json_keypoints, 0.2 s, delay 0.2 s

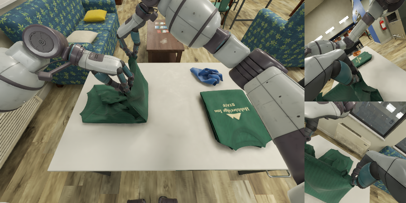R 731 103 1066, -1 -3 -100, 1 100 -3, 0, tips 22 45 154, 30 65 155, 5 63 155. L 500 105 1069, 0 -34 -94, -1 94 -34, 0, tips 21 -48 154, 30 -66 156, 6 -65 154. Base. Head 0 55. Camera 193 0 1421, 57 0 -82, 0 -100 0
{"right": {"points": [731.6, 105.9, 1186.3, 730.6, 92.6, 1066.6, 730.8, 112.6, 1066.1], "thumb": [22.2, 44.8, 154.3], "index": [29.9, 64.7, 155.3], "middle": [4.8, 63.3, 155.1]}, "left": {"points": [500.3, 146.0, 1182.0, 499.8, 114.5, 1065.8, 500.0, 95.7, 1072.6], "thumb": [20.9, -48.2, 154.1], "index": [29.8, -66.1, 155.9], "middle": [5.9, -64.5, 154.1]}, "base": [0.0, 0.0, 0.000], "head": [-0.001, 0.961]}

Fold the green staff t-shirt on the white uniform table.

{"right": {"points": [731.2, 163.7, 1154.2, 730.8, 146.3, 1035.1, 730.8, 166.3, 1033.8], "thumb": [23.6, 65.2, 147.5], "index": [28.8, 52.2, 150.5], "middle": [6.2, 56.2, 151.9]}, "left": {"points": [500.8, 205.4, 1148.5, 500.4, 167.9, 1034.1, 500.6, 149.5, 1041.9], "thumb": [23.2, -68.4, 146.9], "index": [29.2, -49.9, 149.4], "middle": [6.4, -60.0, 152.1]}, "base": [-0.1, 0.0, 0.000], "head": [-0.001, 0.959]}
